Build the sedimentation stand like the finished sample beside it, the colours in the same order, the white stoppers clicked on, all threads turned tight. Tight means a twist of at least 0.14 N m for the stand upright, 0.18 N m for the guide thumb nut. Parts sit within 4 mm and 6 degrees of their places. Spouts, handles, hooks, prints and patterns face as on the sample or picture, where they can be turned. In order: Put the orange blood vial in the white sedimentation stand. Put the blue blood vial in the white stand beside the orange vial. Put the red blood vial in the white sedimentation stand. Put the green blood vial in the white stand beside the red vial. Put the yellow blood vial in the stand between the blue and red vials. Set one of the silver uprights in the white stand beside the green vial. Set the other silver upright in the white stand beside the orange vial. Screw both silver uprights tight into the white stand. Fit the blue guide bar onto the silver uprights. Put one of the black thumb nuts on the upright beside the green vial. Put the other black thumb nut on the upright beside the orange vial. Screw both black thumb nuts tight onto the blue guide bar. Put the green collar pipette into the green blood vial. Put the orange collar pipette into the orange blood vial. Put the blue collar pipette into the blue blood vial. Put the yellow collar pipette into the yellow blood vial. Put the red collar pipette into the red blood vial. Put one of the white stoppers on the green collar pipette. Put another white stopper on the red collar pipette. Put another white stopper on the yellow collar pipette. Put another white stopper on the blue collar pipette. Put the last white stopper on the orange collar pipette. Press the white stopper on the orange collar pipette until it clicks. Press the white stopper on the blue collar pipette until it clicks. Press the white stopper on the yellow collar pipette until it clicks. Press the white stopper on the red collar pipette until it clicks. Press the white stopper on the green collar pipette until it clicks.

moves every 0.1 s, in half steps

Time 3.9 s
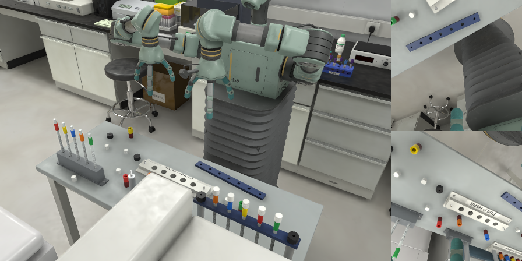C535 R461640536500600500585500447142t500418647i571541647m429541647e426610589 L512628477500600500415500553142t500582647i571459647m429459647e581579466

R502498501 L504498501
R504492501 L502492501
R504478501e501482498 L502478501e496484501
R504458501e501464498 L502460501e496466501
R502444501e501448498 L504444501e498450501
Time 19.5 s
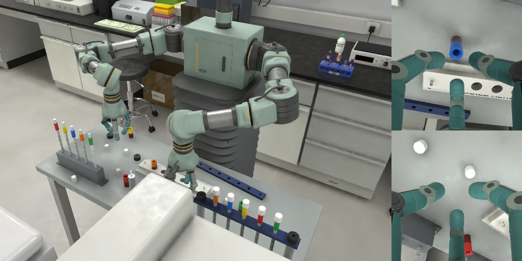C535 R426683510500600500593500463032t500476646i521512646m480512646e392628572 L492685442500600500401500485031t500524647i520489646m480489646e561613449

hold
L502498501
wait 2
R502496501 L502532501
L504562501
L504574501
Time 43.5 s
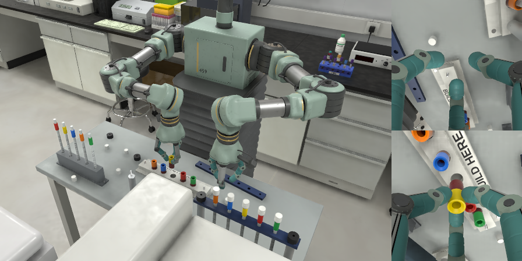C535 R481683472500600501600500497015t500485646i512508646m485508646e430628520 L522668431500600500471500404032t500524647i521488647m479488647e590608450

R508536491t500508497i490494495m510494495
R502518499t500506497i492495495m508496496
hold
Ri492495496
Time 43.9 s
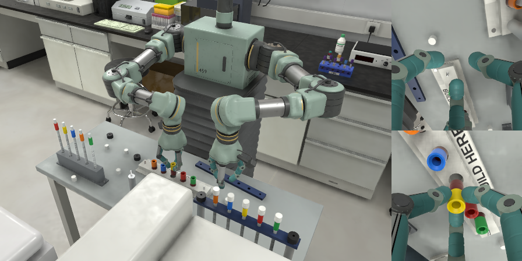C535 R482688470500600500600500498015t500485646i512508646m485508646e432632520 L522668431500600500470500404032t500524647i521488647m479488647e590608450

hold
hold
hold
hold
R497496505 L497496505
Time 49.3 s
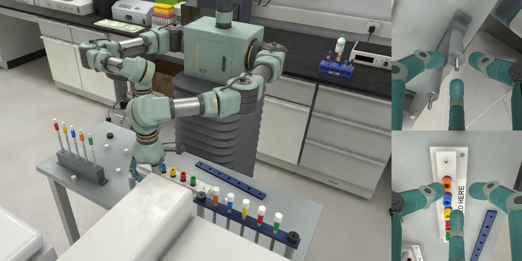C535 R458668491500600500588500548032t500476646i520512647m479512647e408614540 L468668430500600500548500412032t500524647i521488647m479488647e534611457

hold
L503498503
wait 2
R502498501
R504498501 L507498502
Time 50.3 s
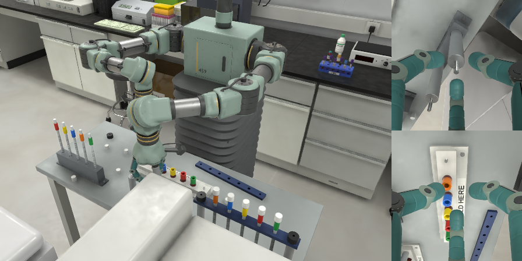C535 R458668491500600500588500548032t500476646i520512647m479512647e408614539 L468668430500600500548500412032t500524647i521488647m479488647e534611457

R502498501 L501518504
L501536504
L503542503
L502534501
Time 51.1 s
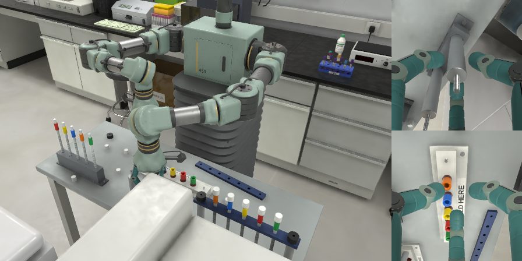C535 R458668491500600500588500548032t500476646i520512647m479512647e408614539 L468675430500600500548500412032t500524647i521488647m479488647e534615457

hold
Lt500496500i496502500m504502500
Lt500495500i495503500m505503500
Lt500495500i495503500
Lt500495500i495503500m505503500
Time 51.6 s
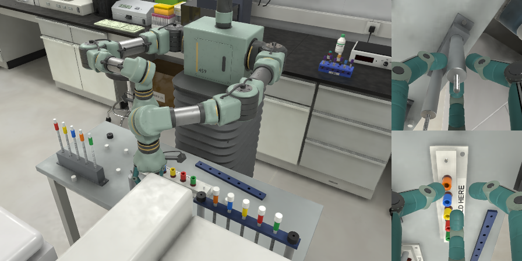C535 R458668491500600500588500548032t500476646i520512647m479512647e408614539 L468675430500600500548500412023t500519647i517490647m483490647e534615457

Lt500495500i495503500m505503500
Lt500495500i495503500m505503500
Lt500497498i495503497m504503497
Lt500492495i489506493m510506493
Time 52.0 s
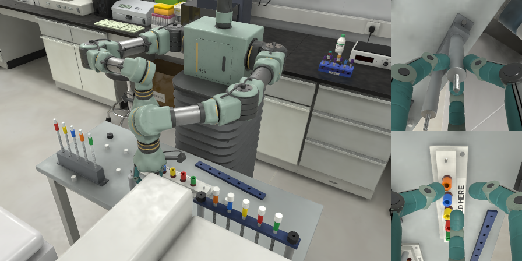C535 R458668491500600500588500548032t500476646i520512647m479512647e408614539 L468675430500600500548500412018t500517647i515491648m485491648e534615457

Lt500488493i483509489m516509489
Lt500487493i483509490m517509490
Lt500488494i484509491
L503488503
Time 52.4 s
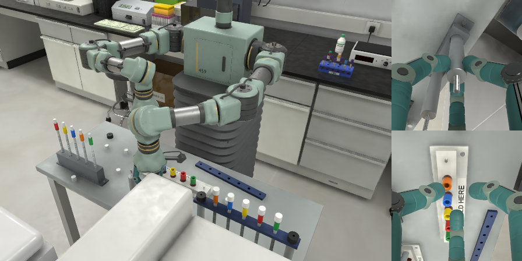C535 R458668491500600500588500548032t500476646i520512647m479512647e408614539 L468675430500600500548500412016t500516646i514492646m486492646e534615457

L503480503
L502458501
L505438503500498500500
L518412511500488500500
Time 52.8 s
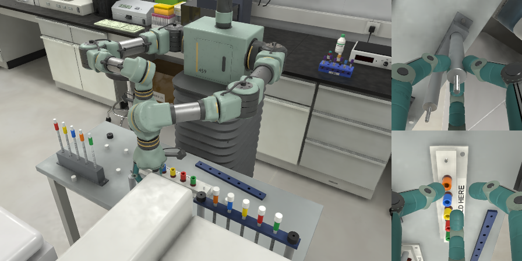C535 R458668491500600500588500548032t500476646i520512647m479512647e408614539 L468671430500600500548500412016t500516646i514492646m486492646e534612457

R501494498 L536400523500474500500
R498484480 L561406538500462500500
R495470456 L583424549500454500500
R490456424 L600446558500450500500
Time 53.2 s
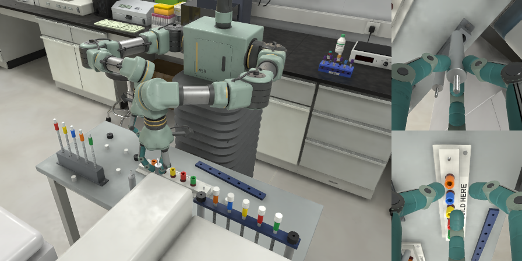C535 R458666488500600500588499548032t500476646i520512647m479512647e409612538 L475657435500600499562500421016t500516646i514492646m486492646e544604454

R487444400 L610464562500448500500
R485442384 L613478565502448499500
R482444376 L613488567502448499500
R481454372 L611498567502448499500
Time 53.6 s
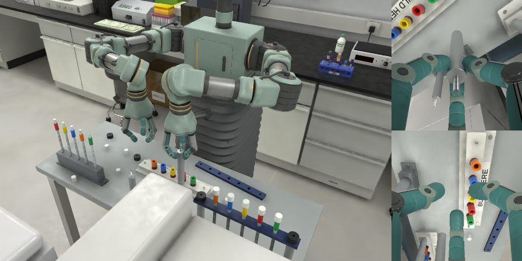C535 R456658471500600501588499548032t500476646i520512647m479512647e418605530 L492652444500600499581500441016t500516646i514492646m486492646e562604450

R481464370 L608506564501450498500
R481484378 L586512552501462498500
R484504388 L561516538502476499500
R485528406 L536516525500488500500
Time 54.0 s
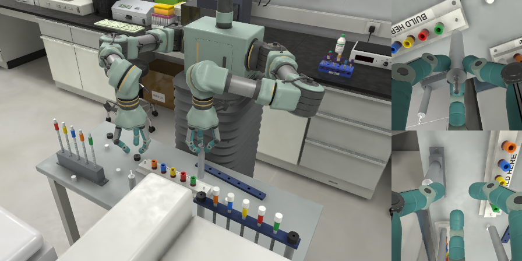C535 R453655451501600501588499548032t500476646i520512647m479512647e434601518 L507654452500600499592500461016t500516646i514492646m486492646e575607449

R487554427 L519508515500494500500
R490570451
R493570475 L502498506
R495554491
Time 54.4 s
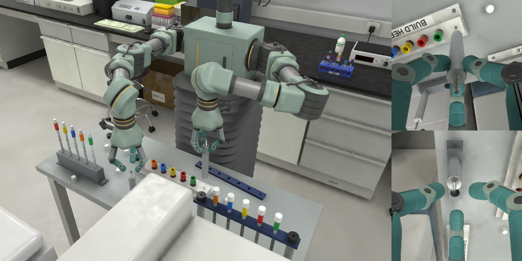C535 R452664440501600501588499548032t500476646i520512647m479512647e447607511 L509656454500600499593500464016t500516646i514492646m486492646e578609449

hold
R501514504
Li484510490m517508491
R502500506498500501500
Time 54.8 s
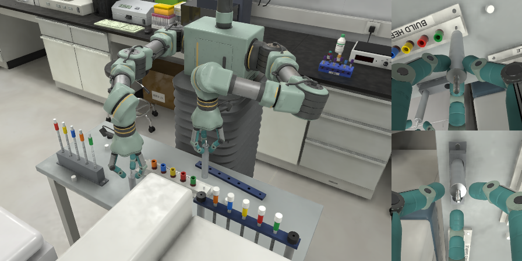C535 R451668440500600501588499548032t500476646i520512647m479512647e448610511 L509656454500600500593500464016t500516646i514492646m486492646e578609449

hold
hold
hold
R500496506
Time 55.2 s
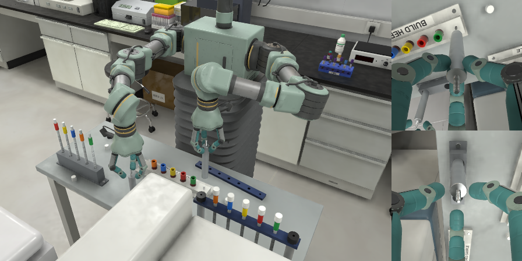C535 R452668440500600500588500548032t500476646i520512647m479512647e447610511 L509656454500600500593500464016t500516646i514492646m486492646e578609449

hold
hold
L497496503
hold
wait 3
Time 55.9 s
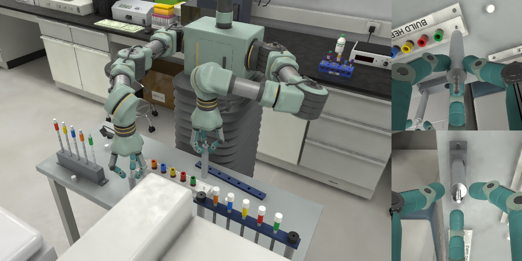C535 R451668440500600500588500548032t500476646i520512647m479512647e447610511 L509656454500600500593500464016t500516646i514492646m486492646e577609449

R500518506 L499526504
R500536506 L499554504502500499500
R500544508 L499566504
R500536506 L499556502
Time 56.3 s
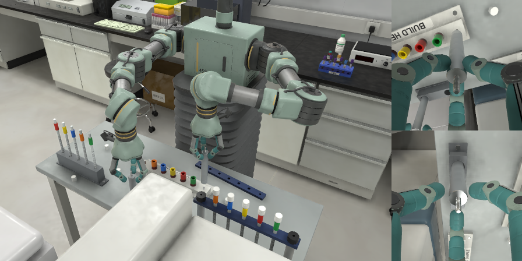C535 R452673440500600500588500548032t500476646i520512647m479512647e447613511 L509663454500600500593500464016t500516646i514492646m486492646e578613449

R500520506 L499538504
L499524504
L499518504
L499514504
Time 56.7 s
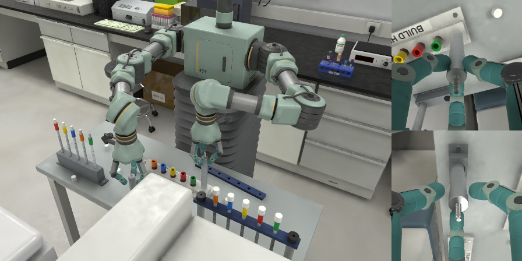C535 R452675440500600500588500548032t500476646i520512647m479512647e446614511 L509668454500600501593500464016t500516646i514492646m486492646e578617448

L501510502
hold
hold
L499498504
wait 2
R500498506
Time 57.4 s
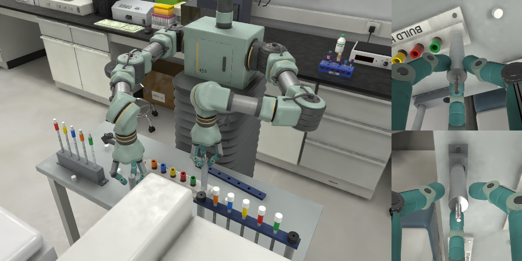C535 R452675440500600500588500548032t500476646i520512647m479512647e446614511 L509669454500600500593500464016t500516646i514492646m486492646e578618448

hold
R498498509
R497498511
hold
hold
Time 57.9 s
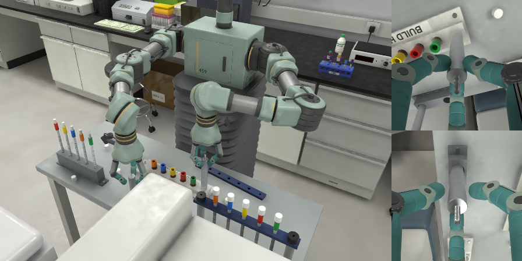C535 R451675440500600500588500548032t500476646i520512647m479512647e445614511 L509669454500600500593500464016t500516646i514493646m486492646e578618448

hold
Li484508491m516508492
hold
Rt500501500i499499500m502499500
Rt500504500i496497500m505497500
hold
Rt500504500i496497500m505497500
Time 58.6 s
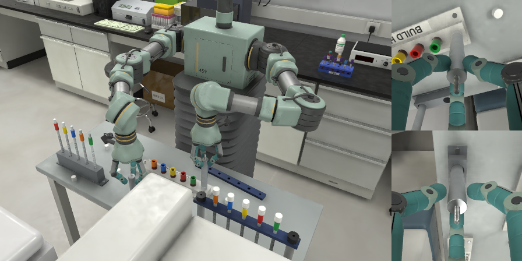C535 R451675440500600500588500548026t500479646i518510647m482510647e445614511 L509669454500600500593500464016t500516646i514492646m486492646e578618448

Rt500504500i496498500m505497500
Rt500504500i496498500m505497500
Rt500504500i495498500m503498499
Rt500501500i497499499m503498499
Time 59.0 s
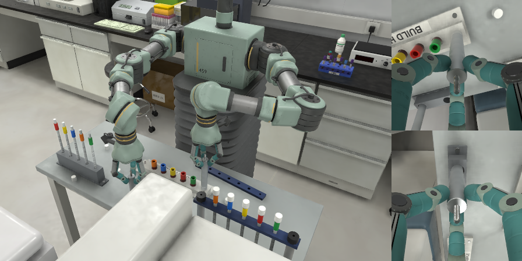C535 R451675440500600500588500548020t500482647i516509647m485508648e445614511 L509669454500600500593500464016t500516646i514492646m486492646e578618448

Rt500505497i491495495m510495494
Rt500510495i486492491m516491491
Rt500509495i488493493m514493492
R502492506t500508496i489494494m513494493
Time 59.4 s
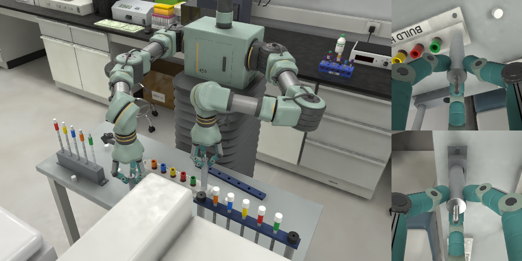C535 R451675440500600500588500548017t500483646i514508646m486507647e445614511 L509669454500600501593500464016t500516646i514492646m486492646e578618448

R502484506
R500464506m512494494
R500444506
R499420519500492500500
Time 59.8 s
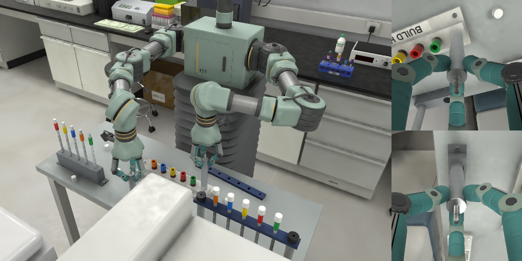C535 R451673440500600500588500548017t500483646i515508646m486508647e445612511 L509669454500600501593500464016t500516646i514492646m486492646e578618448

R502400537500478500500i488494494e470448519
R505402567500466500500t500510496i486493493m514492493e431448541
R507418594500456500500t500511495i485493491m516491491e407456559
R507440615500452500500t500512495i484492491e396462572
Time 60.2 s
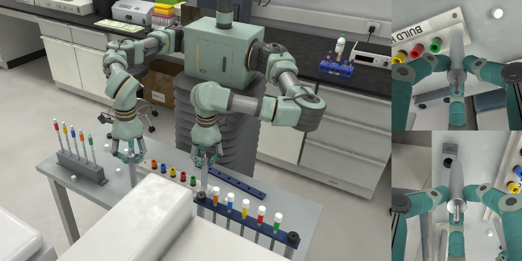C535 R452658448500600500580500560017t500483646i515508646m486508647e436604517 L509669454500600501593500464016t500516646i514492646m486492646e578618448

R507458625500448500500m517491490
R509474631500448500500
R510484633502448499500
R508496633502448499500
